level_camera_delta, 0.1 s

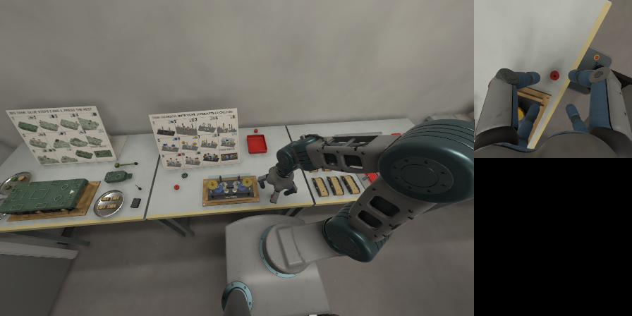R 170 661 296, -1 100 0, -31 0 -95, 77, tips 0 -45 158, 51 0 158, 0 51 158, -53 0 158. Base. Camera 755, 0 82 58, 100 0 0

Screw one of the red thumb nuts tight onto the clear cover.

R509525500500502499478t500513500i488500500m500487500r512500500
